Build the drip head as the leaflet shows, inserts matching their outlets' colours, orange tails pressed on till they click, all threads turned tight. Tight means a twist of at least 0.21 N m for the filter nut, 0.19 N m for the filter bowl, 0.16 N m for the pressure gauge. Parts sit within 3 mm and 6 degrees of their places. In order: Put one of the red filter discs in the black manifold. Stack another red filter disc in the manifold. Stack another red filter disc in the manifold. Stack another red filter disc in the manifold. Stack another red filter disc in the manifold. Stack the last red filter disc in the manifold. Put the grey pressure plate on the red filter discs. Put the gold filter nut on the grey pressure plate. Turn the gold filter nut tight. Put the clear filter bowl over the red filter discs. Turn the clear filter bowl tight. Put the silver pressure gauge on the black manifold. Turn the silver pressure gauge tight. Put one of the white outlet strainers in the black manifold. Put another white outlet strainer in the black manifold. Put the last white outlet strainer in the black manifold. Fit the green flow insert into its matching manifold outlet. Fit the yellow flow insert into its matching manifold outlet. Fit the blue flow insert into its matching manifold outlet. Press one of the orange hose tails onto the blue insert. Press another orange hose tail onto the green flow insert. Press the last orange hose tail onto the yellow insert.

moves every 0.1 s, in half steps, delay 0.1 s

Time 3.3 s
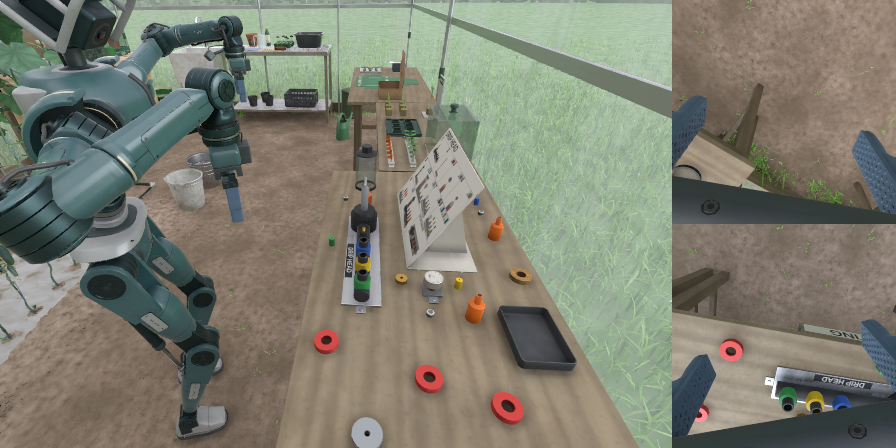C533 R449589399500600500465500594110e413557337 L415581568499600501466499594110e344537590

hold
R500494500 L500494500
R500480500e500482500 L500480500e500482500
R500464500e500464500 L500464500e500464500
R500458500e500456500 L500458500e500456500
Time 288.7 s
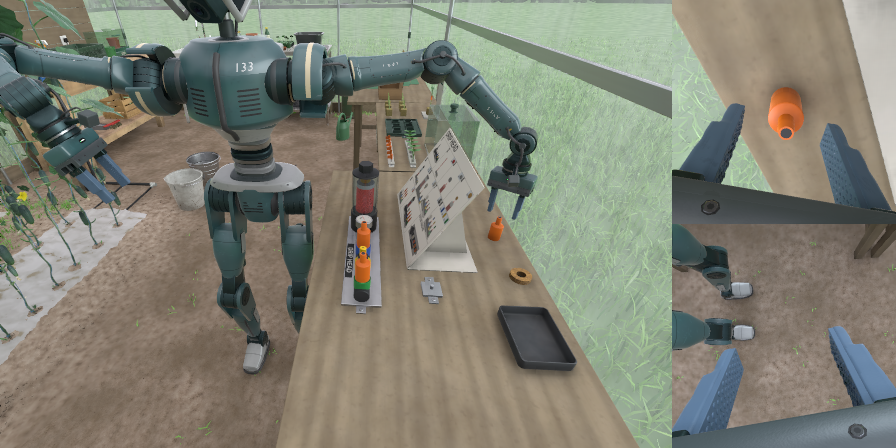C533 R383591416543590504509500400065e307530466 L621640470499600499424500565058e565541495

hold
L500500500
hold
L500504500
L500526500502500499500
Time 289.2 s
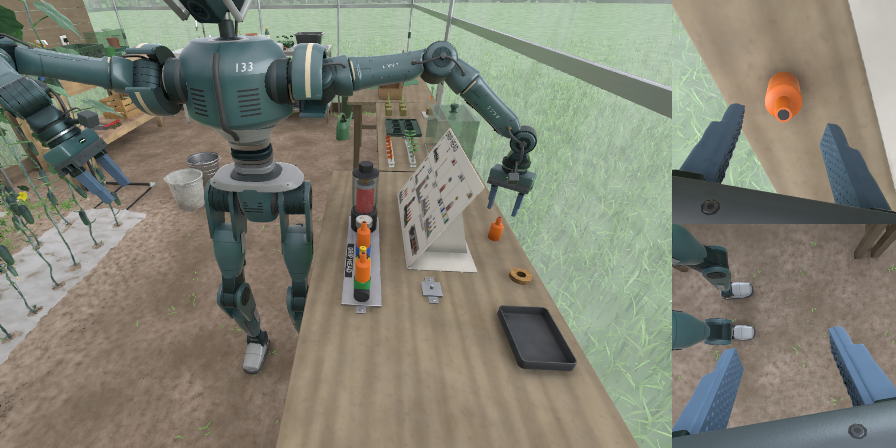C533 R383591416543590504509500400065e307530466 L622640471499600500424500565058e565542495

L501550502502500499491
L501560502
L501560502
L500556500
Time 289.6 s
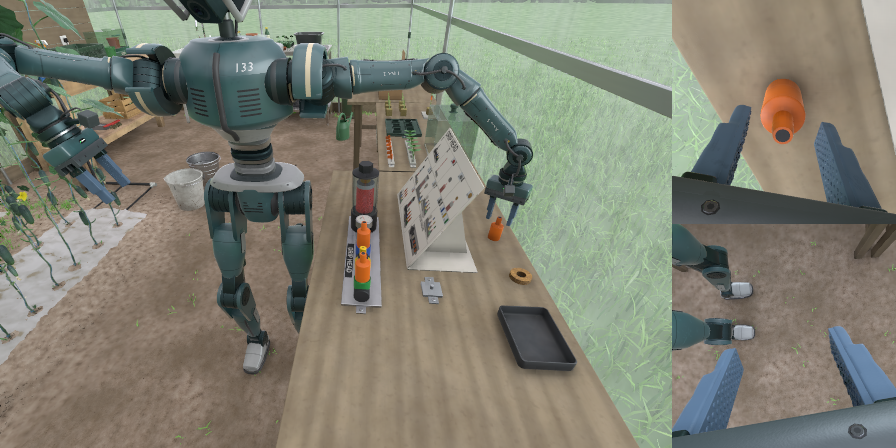C533 R383591416543590504509500400065e307530466 L622651472500600501424499565049e566547491

L502548499
L502528499
hold
hold
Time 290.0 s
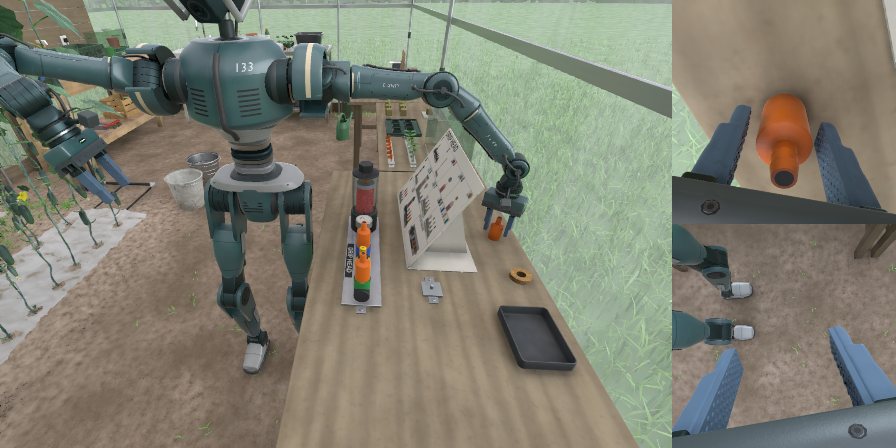C533 R383591416543590504509500400065e307530466 L622659471500600501424500565049e566555484

L501498502500500500475
L500500500
hold
hold
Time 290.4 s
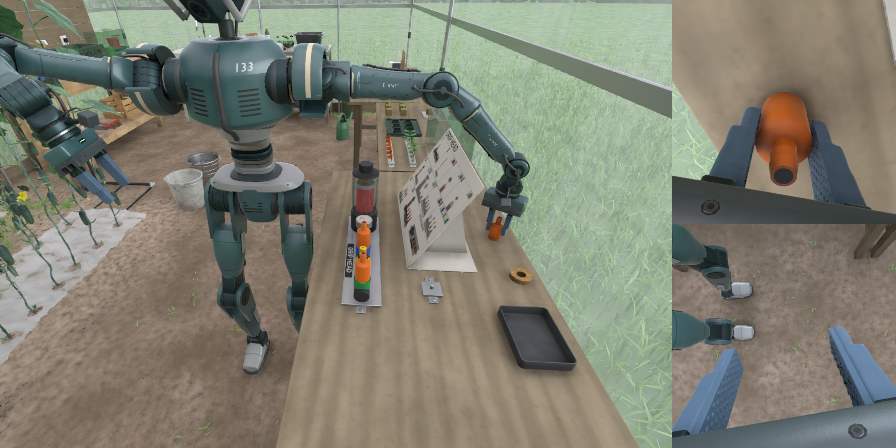C533 R383591416543590504509500400065e307530466 L622659472500600501424500565035e566555484

hold
hold
L499482496
L495466488
L486460462500502500500
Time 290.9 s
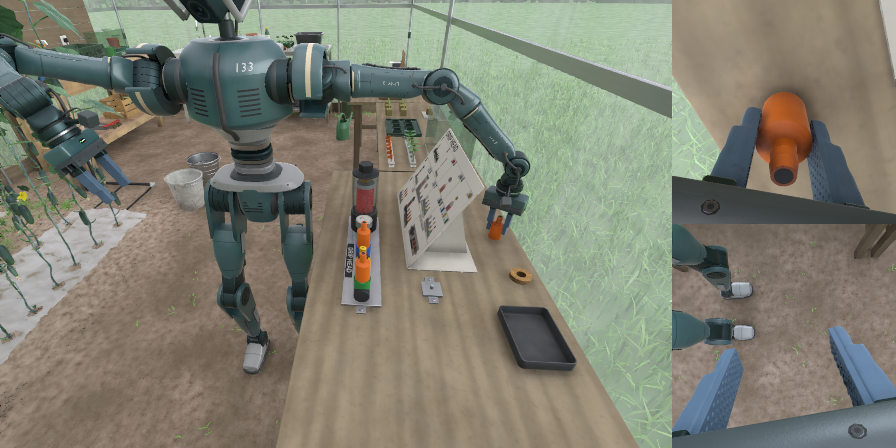C533 R383591416543590504509500400065e307530466 L621655470500600501424500565035e566552487

L479464429500504500500
L474468404500510500500
L467472394500516500500
L464474386500518500500
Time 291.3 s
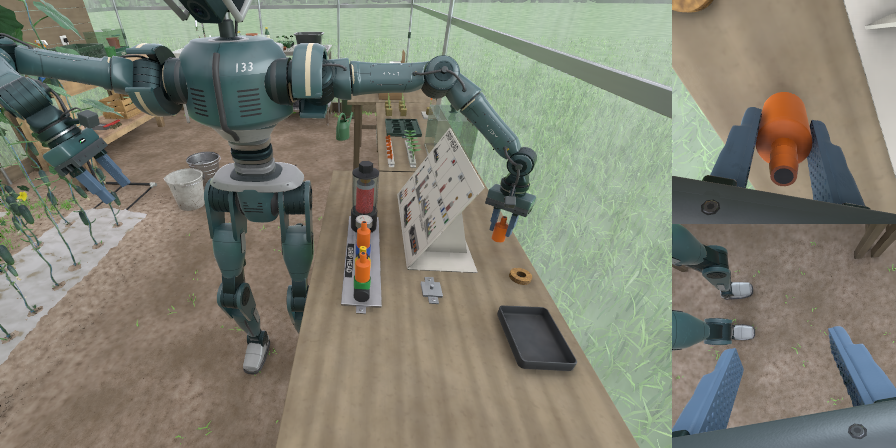C533 R383591416543590504509500400065e307530466 L615648451500600500429500570035e566549487

L465476388500516500500
L459480390500516500500
L453480396500518500500
L441478400500518500500
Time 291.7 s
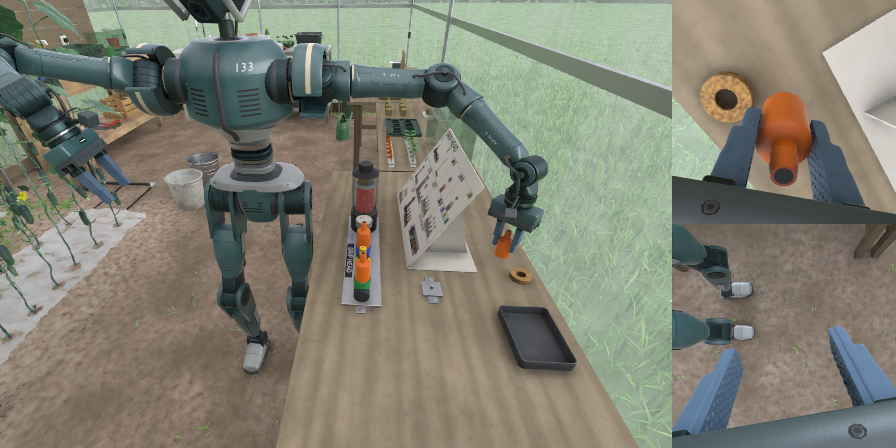C533 R383591416543590504509500400065e307530466 L608644430500600500437500578035e565552482

L431478406500516500500
L414480421500518500500
L401482440500518500500
L392484463500516500500
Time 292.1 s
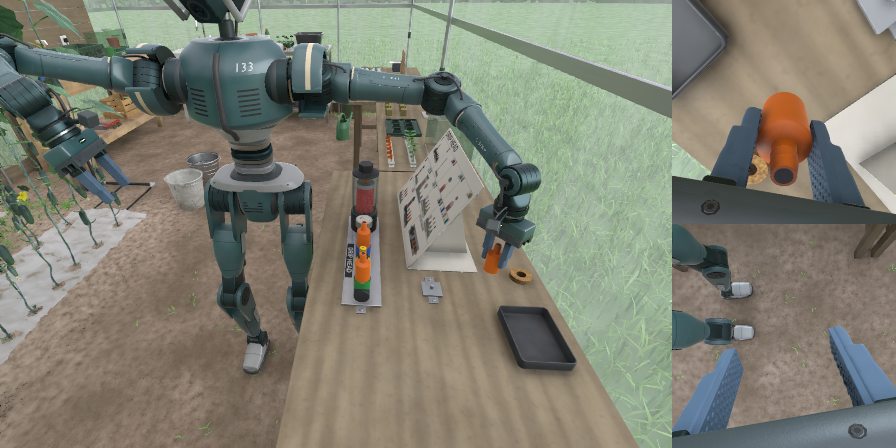C533 R383591416543590504509500400065e307530466 L588639410501600501449500586035e565555476

L384482481498516501500
L382482500498518501500
L383482513500518500500
L385482525501518502500
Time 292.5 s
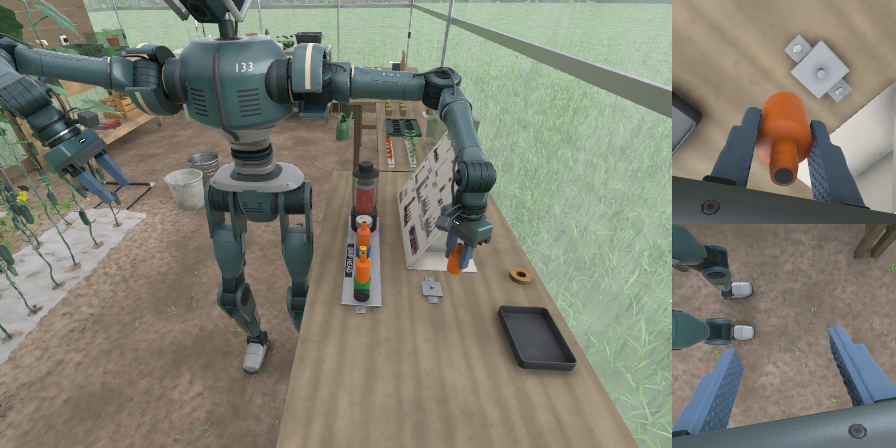C533 R383591416543590504509500400065e307530466 L566635409501600499459501591035e565553479

L385480532501518502500
L387480541501516502500
L389480545501516502500
L391480545501518502500
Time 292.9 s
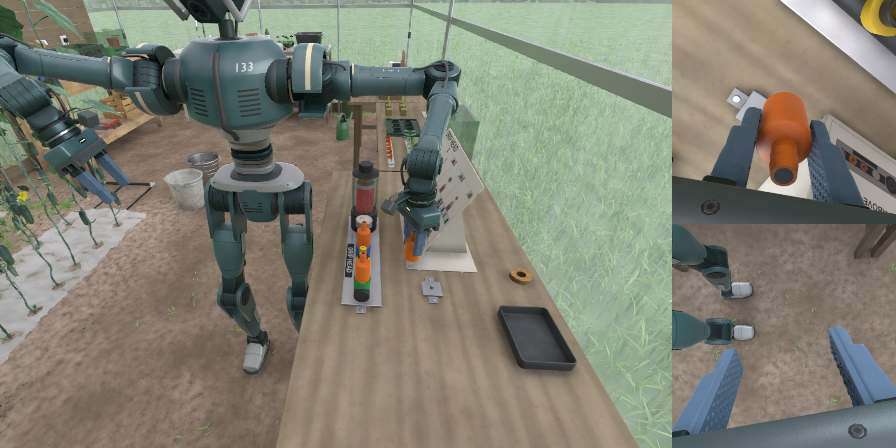C533 R383591416543590504509500400065e307530466 L541631416501600499471501596035e566550483

L397482543501516502500
L416488537501512502500
L440494525
L469500513500502500500
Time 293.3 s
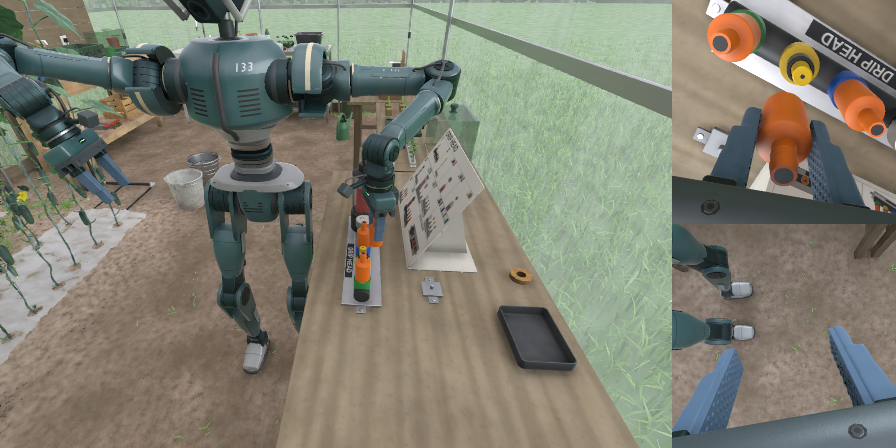C533 R383591416543590504509500400065e307530466 L520627425500600500481500598035e565551482

hold
L500500500
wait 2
L500500500
L493506498
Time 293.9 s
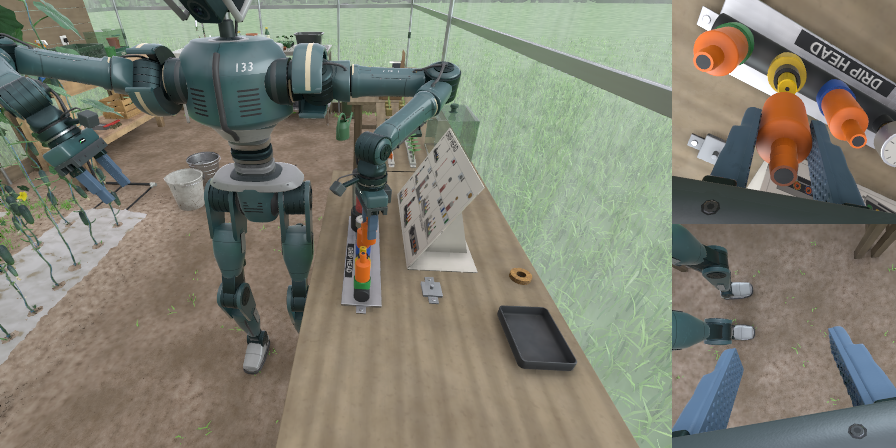C533 R383591416543590504509500400065e307530466 L519627426500600499481501598035e565551482

L480518496503500500500
L479530494
L489540496
L499542498
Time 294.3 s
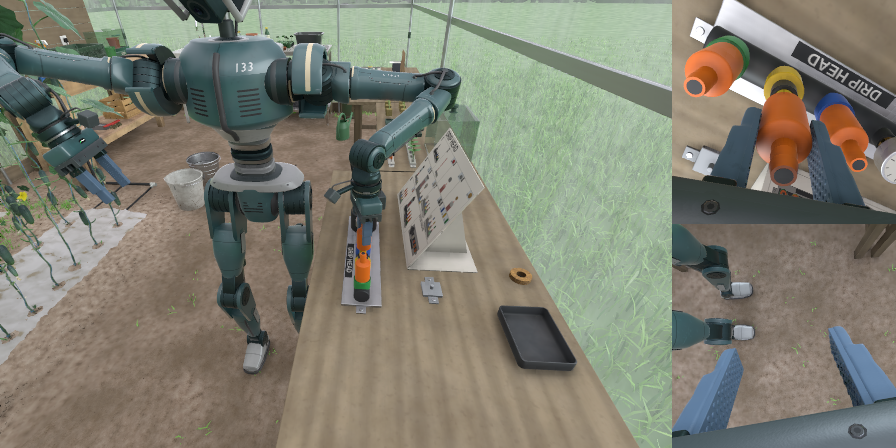C533 R383591416543590504509500400065e307530466 L516632425500600501481499598035e565554478

L500534500
L501526502
L500524500
L500524500
